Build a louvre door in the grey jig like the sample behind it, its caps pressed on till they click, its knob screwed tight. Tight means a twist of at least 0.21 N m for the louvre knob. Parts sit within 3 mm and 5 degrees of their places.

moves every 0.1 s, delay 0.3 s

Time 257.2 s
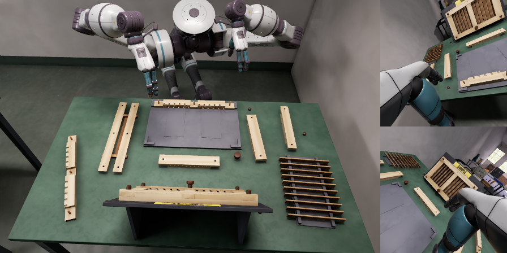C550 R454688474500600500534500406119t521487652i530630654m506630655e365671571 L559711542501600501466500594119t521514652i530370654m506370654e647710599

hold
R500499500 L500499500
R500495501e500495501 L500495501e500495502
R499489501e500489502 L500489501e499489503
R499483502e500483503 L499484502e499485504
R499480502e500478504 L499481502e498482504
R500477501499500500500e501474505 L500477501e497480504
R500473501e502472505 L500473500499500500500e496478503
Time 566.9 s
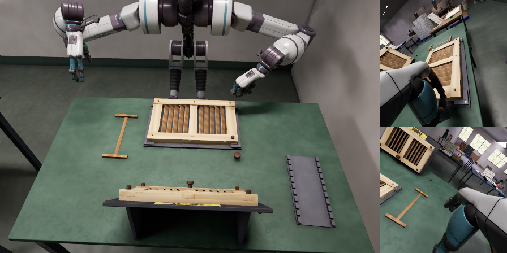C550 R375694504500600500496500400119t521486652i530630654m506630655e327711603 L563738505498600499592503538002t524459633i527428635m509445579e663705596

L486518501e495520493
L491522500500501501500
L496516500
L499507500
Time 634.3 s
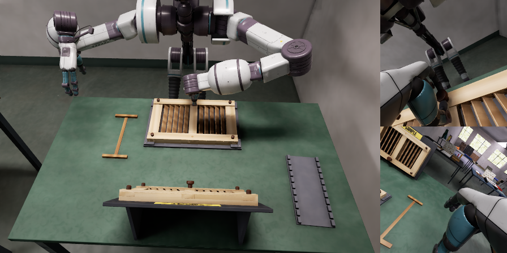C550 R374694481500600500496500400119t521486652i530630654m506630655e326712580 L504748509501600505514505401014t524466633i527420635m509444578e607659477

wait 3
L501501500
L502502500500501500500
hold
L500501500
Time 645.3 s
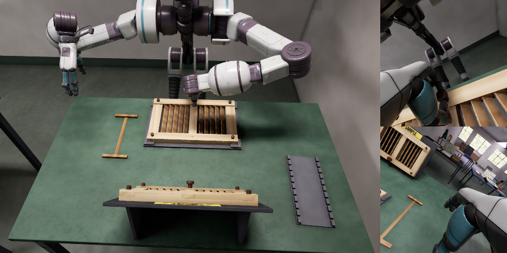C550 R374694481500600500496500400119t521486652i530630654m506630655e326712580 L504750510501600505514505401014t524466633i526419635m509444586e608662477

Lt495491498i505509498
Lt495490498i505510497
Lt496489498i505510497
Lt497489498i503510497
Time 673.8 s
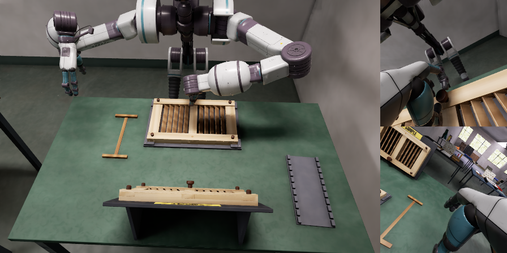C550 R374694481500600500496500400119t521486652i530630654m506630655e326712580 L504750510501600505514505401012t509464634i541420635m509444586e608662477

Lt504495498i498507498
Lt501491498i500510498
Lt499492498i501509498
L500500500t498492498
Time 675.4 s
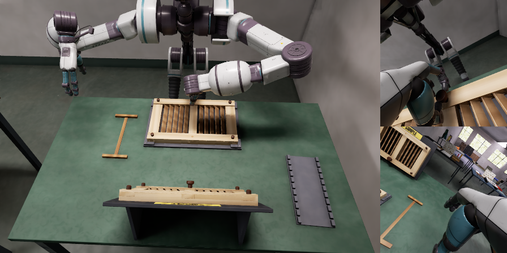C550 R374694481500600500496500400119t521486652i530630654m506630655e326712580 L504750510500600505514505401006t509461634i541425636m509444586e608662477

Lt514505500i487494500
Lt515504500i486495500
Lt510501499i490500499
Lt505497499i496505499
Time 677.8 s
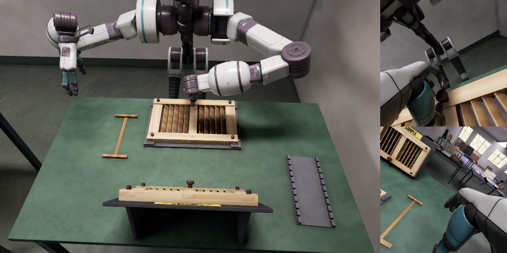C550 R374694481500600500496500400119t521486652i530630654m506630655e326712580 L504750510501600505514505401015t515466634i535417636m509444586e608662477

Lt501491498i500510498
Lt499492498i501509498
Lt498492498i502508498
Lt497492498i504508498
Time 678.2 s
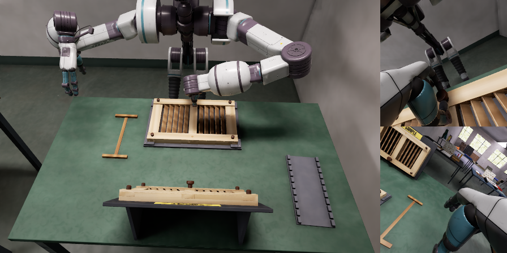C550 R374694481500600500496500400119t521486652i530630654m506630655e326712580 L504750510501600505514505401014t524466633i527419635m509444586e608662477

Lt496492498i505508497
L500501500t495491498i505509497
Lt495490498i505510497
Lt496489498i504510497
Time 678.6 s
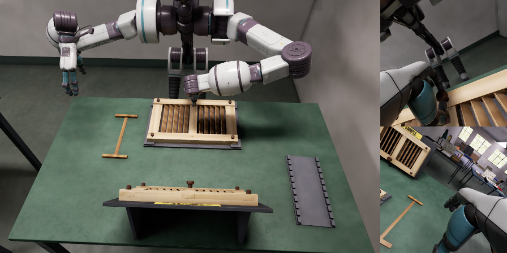C550 R374694481500600500496500400119t521486652i530630654m506630655e326712580 L504750510501600505514505401013t521465633i529420636m509444586e608662477

Lt497489498i502510497
Lt499490498i500509497
Lt497499500i503501500
Lt496502500i503497500
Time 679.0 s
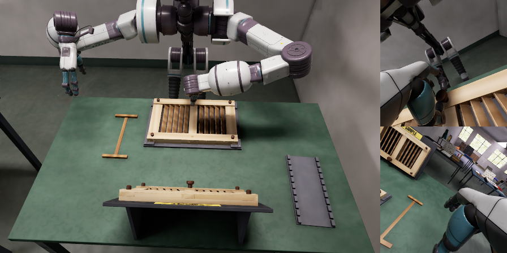C550 R374694481500600500496500400119t521486652i530630654m506630655e326712580 L504750510501600505514505401008t513462633i538424635m509444586e608662477

Lt497503500
Lt502505500i499495500
Lt509505500i492494500
Lt515505500i487493500
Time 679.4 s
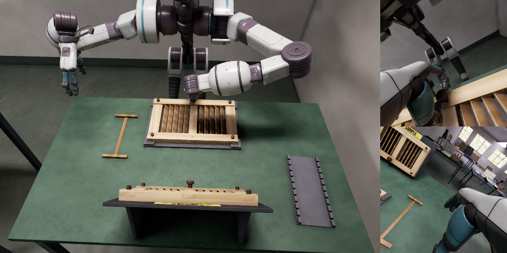C550 R374694481500600500496500400119t521486652i530630654m506630655e326712580 L504750510501600505514505401007t508461633i542424635m509444586e608662477

Lt514504500i486495500
Lt509500500i492501500
Lt504496499i497507499
Lt502492498i500510498
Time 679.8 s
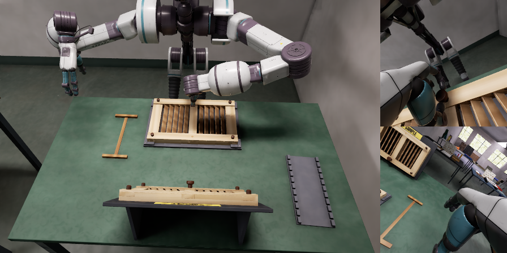C550 R374694481500600500496500400119t521486652i530630654m506630655e326712580 L504750510501600505514505401016t518467633i533416635m509444586e608662477

Lt500492498i501509498
Lt499492498
Lt498492498i503508497
Lt496492498i504508497
Lt495491498i505509497
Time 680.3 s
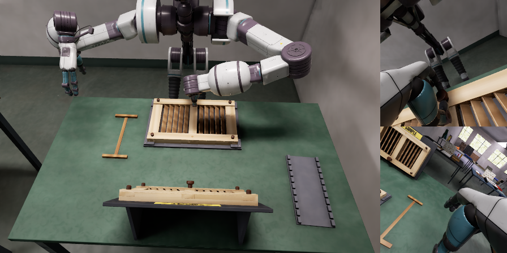C550 R374694481500600500496500400119t521486652i530630654m506630655e326712580 L504750510501600505514505401014t524466633i527420635m509444586e608662477

Lt495490498i505510497
Lt495489498i504510497
Lt497489498i503510497
Lt498489498i501510497
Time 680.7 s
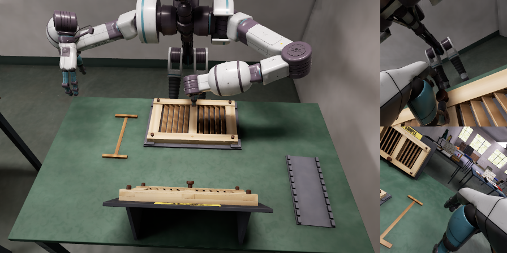C550 R374694481500600500496500400119t521486652i530630654m506630655e326712580 L504750510501600505514505401012t519465634i531420636m509444586e608662477

Lt497497500i503503500
Lt496501500i503499500
Lt496503500i503497500
Lt499504499i500496499
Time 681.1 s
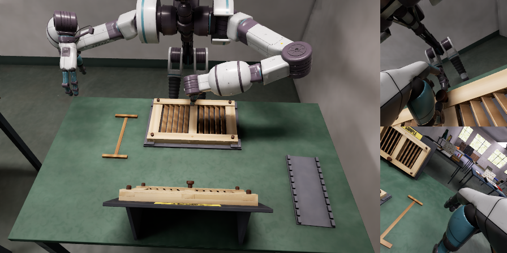C550 R374694481500600500496500400119t521486652i530630654m506630655e326712580 L504750510501600505514505401006t511461634i540425636m509444586e608662477

Lt506505499i494494499
Lt513505500i488493500
Lt516504500i486494500
Lt511501500i490498500
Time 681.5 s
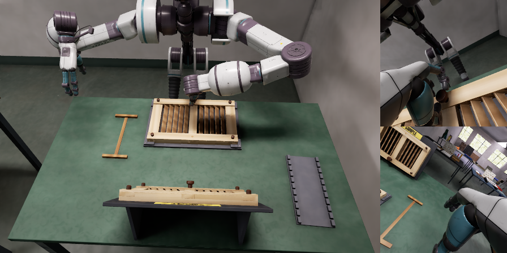C550 R374694481500600500496500400119t521486652i530630654m506630655e326712580 L504750510501600505514505401009t507463633i543423636m509444586e608662477

Lt506497499i495504499
Lt502493498i499509498
Lt501491498i500510498
Lt499492498i501508498
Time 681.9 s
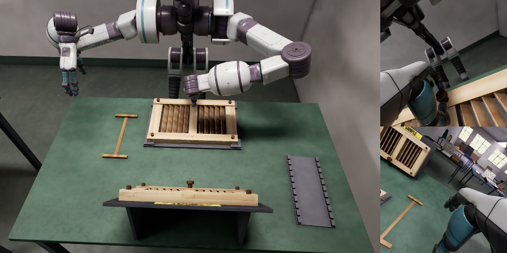C550 R374694481500600500496500400119t521486652i530630654m506630655e326712580 L504750510501600505514505401018t523468633i528416635m509444586e608662477

Lt498493498i502508498
Lt497492498i504508498
Lt495492498i505509498
Lt495491498i506509497
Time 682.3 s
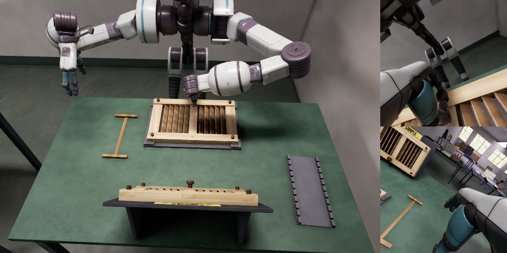C550 R374694481500600500496500400119t521486652i530630654m506630655e326712580 L504750510501600505514505401013t524466633i526420635m509444586e608662477

Lt495490498i505510497
Lt496489498i503510497
Lt498489498i502510497
Lt499489498
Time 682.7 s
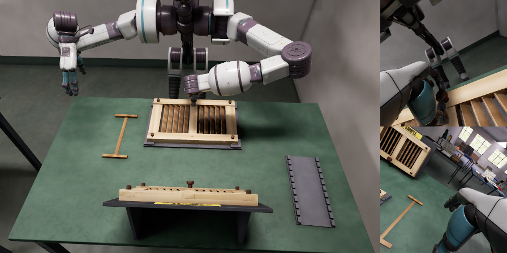C550 R374694481500600500496500400119t521486652i530630654m506630655e326712580 L504750510501600505514505401012t518465633i533421636m509444586e608662477

Lt496499500i503500500
Lt496502500i503497500
Lt497504500i502496500
Lt503505500i497494500
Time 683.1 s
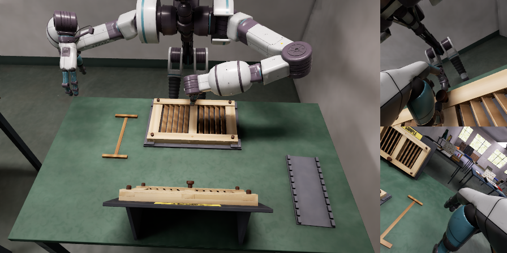C550 R374694481500600500496500400119t521486652i530630654m506630655e326712580 L504750510501600505514505401005t510460633i540426635m509444586e608662477

Lt511506500i491493500
Lt516505500i486494500
Lt514503500i488497500
Lt508499499i493502499
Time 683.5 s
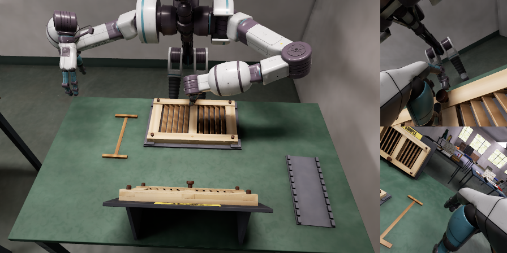C550 R374694481500600500496500400119t521486652i530630654m506630655e326712580 L504750510501600505514505401010t507463633i542422635m509444586e608662477

Lt503495498i497507498
Lt501491498i500510498
Lt499492498i501509498
Lt498492498i502508498
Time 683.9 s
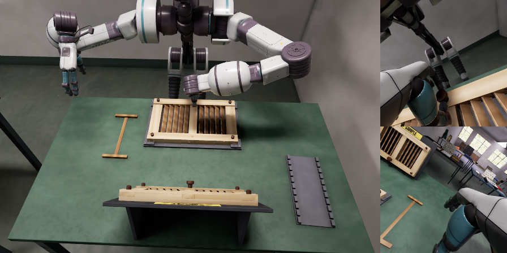C550 R374694481500600500496500400119t521486652i530630654m506630655e326712580 L504750510501600505514505401017t524468633i527416635m509444586e608662477

Lt497492498i503508497
Lt496492498i504508497
Lt495491498i505509497
Lt495490498i505510497
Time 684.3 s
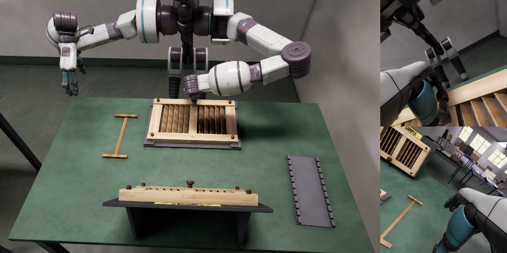C550 R374694481500600500496500400119t521486652i530630654m506630655e326712580 L504750510501600505514505401013t524466633i527420635m509444586e608662477

Lt495489498i504510497
Lt497489498i503510497
Lt498489498i501510497
Lt496498500i503502500
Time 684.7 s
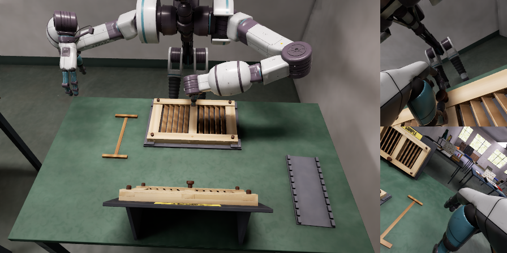C550 R374694481500600500496500400119t521486652i530630654m506630655e326712580 L504750510501600505514505401011t517464633i534422635m509444586e608662477

Lt496501500i503498500
Lt497503500i503496500
Lt501505500i500495500
Lt508505500i493494500
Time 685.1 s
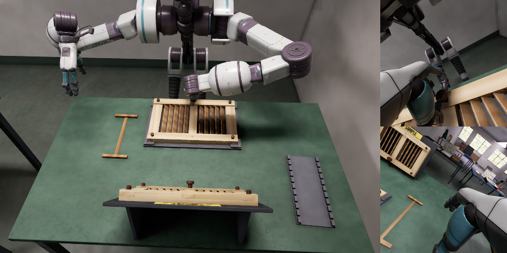C550 R374694481500600500496500400119t521486652i530630654m506630655e326712580 L504750510500600505514505401005t509460633i541426635m509444586e608662477

Lt514505500i487494500
Lt515504500i486495500
Lt510501499i491500499
Lt505496499i496505499
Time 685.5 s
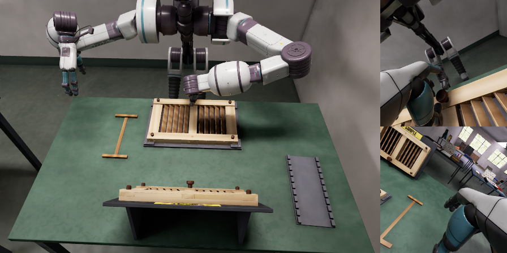C550 R374694481500600500496500400119t521486652i530630654m506630655e326712580 L504750510501600505514505401012t510465633i541420636m509444586e608662477

Lt502492498i499509498
Lt500491498i501510498
Lt499492498
Lt498492498i503508498
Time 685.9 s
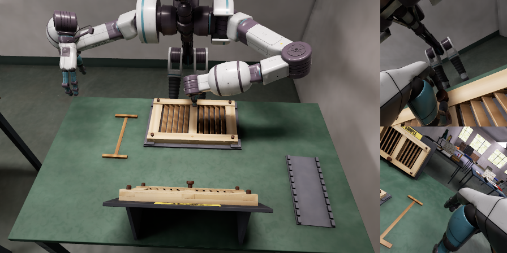C550 R374694481500600500496500400119t521486652i530630654m506630655e326712580 L504750510501600505514505401016t524467633i527418635m509444586e608662477

Lt497492498i504508497
Lt495491498i505509497
Lt495490498i505509497
Lt495489498i504510497
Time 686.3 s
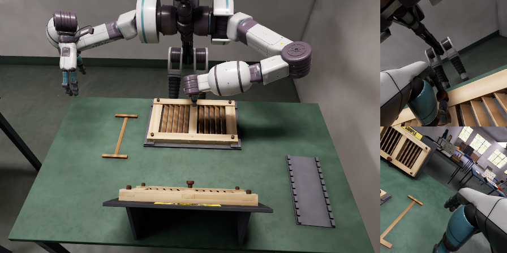C550 R374694481500600500496500400119t521486652i530630654m506630655e326712580 L504750510501600505514505401013t523466634i527420636m509444586e608662477

Lt496489498i503510497
Lt498489497i502510497
Lt496497500i503503500
Lt497500500i503500500
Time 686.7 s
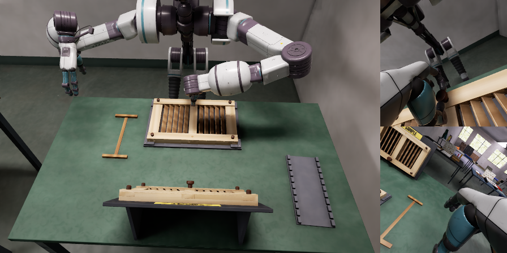C550 R374694481500600500496500400119t521486652i530630654m506630655e326712580 L504750510501600505514505401010t515463634i535422636m509444586e608662477

Lt496503500i503497500
Lt499504500i502496500
Lt505505500i496494500
Lt512505500i489493500
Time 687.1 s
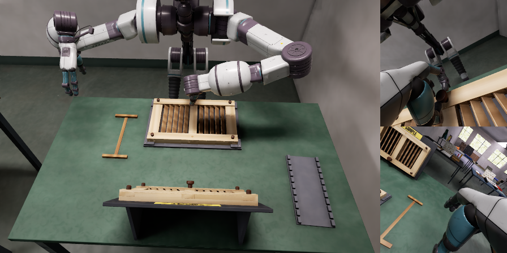C550 R374694481500600500496500400119t521486652i530630654m506630655e326712580 L504750510501600505514505401006t509461634i541425636m509444586e608662477

Lt515505500i485494500
Lt512502499i488498499
Lt507498499i494503499
Lt503494498i499508498
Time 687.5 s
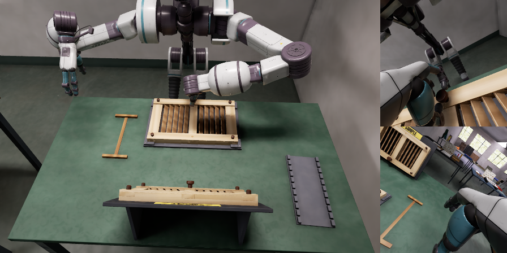C550 R374694481500600500496500400119t521486652i530630654m506630655e326712580 L504750510501600505514505401014t513466634i538418636m509444586e608662477

Lt501491498i500510498
Lt499492498i501509498
Lt498493499i502508498
Lt497492498i504508497
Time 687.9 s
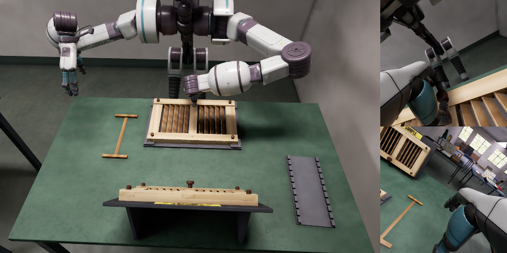C550 R374694481500600500496500400119t521486652i530630654m506630655e326712580 L504750510501600505514505401015t524467633i527418635m509444586e608662477

Lt496492498i505508497
Lt495491498i505509497
Lt495490498i505510497
Lt496489498i504510497
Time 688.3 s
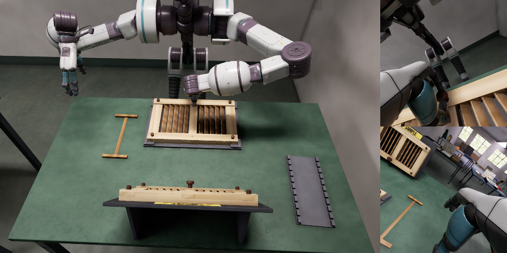C550 R374694481500600500496500400119t521486652i530630654m506630655e326712580 L504750510501600505514505401013t522465633i528420636m509444586e608662477

Lt497489498i502510497
Lt499489498i500509497
Lt497499500i503501500
Lt495502500i503498500
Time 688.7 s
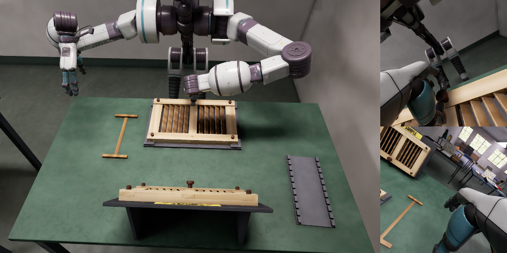C550 R374694481500600500496500400119t521486652i530630654m506630655e326712580 L504750510501600505514505401009t514463633i537423635m509444586e608662477

Lt497503500i503497500
Lt501504500i498495500
Lt509505500i492493500
Lt515506500i487493500
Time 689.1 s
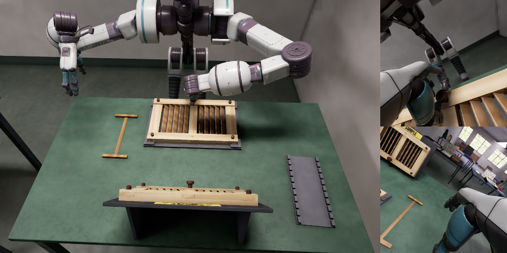C550 R374694481500600500496500400119t521486652i530630654m506630655e326712580 L504750510500600505514505401006t509461633i542425635m509444586e608662477

Lt515504500i487495500
Lt509500499i491501499
Lt504495499i496507499
Lt501492498i499510498
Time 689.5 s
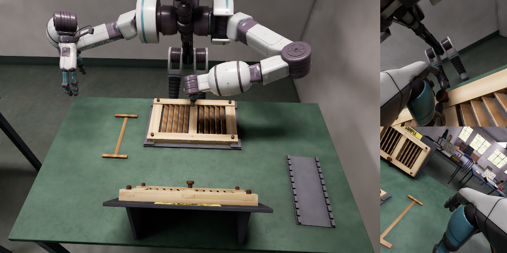C550 R374694481500600500496500400119t521486652i530630654m506630655e326712580 L504750510501600505514505401015t515466633i535417636m509444586e608662477

Lt499492498i501509498
Li502508498
Lt498492498i504508498
Lt496492498i504508497
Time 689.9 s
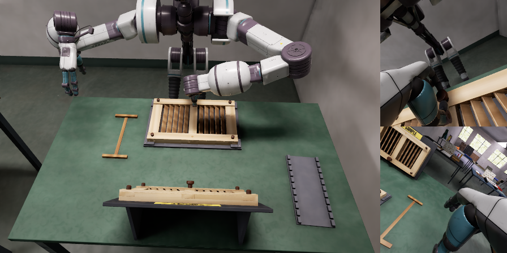C550 R374694481500600500496500400119t521486652i530630654m506630655e326712580 L504750510501600505514505401014t524466633i526419635m509444586e608662477

L500501500t495491498i505509497
Lt495490498i505509497
Lt496489498i505510497
Lt496489498i503510497
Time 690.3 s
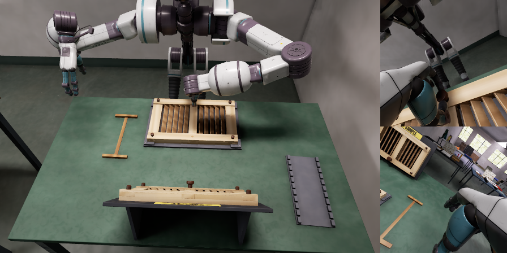C550 R374694481500600500496500400119t521486652i530630654m506630655e326712580 L504750510501600505514505401013t521465633i529420636m509444586e608662477

Lt498489498i501510497
Lt497498500i503502500
Lt496501500i503499500
Lt496503500i503497500
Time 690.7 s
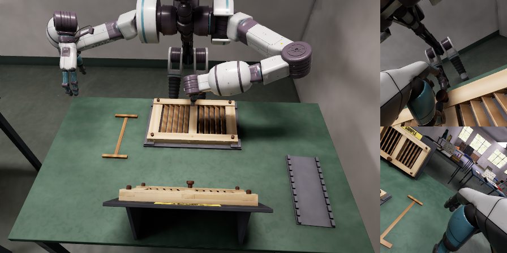C550 R374694481500600500496500400119t521486652i530630654m506630655e326712580 L504750510501600505514505401008t513462633i538424635m509444586e608662477

Lt499504500i500496500
Lt507505500i495494500
Lt513505500i488493500
Lt516504500i486494500
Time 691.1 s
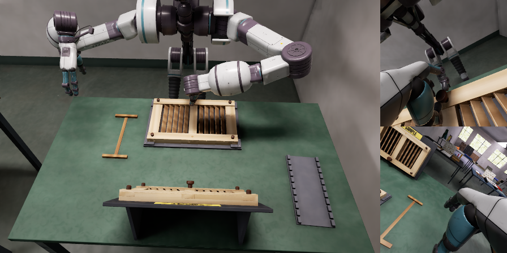C550 R374694481500600500496500400119t521486652i530630654m506630655e326712580 L504750510501600505514505401007t507462633i542424635m509444586e608662477

Lt511502500i490498500
Lt506497499i495504499
Lt502493498i499509498
Lt501491498i500510498
